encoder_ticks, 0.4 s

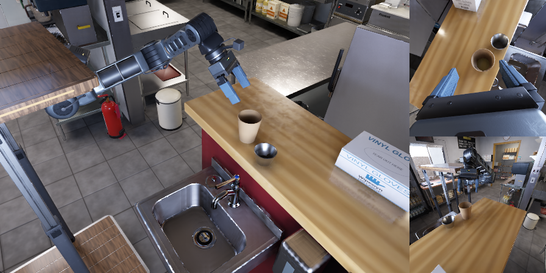R joints 10 102 58 83 101 90 -31, 730 -526 1423, 27 -56 -79, -89 -45 2, 94. Torso joints 419. Camera 151 -1045 1915, 48 57 -67, 77 -64 0
2164,3208,2708,2998,3198,3073,1697,94,419

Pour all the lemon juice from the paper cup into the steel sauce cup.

2207,3203,2741,2966,3212,3053,1713,94,419
